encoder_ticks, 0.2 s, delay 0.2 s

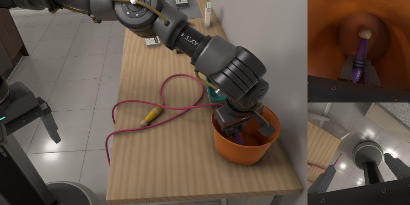R joints 134 -14 -127 97 -36 37 -155, 453 58 263, 0 0 -100, 0 -100 0, 110. L joints 88 24 -138 33 -69 26 77, 620 523 53, -11 24 -96, -48 -86 -16, 23. Torso joints 845. Camera 813 35 610, -54 51 -67, 73 68 -6
3569,1886,600,3148,1637,2466,280,110,3050,2324,477,2422,1265,2349,2920,23,845

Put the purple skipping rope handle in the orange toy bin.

3569,1886,600,3149,1637,2466,281,110,3055,2331,484,2434,1263,2340,2921,0,845
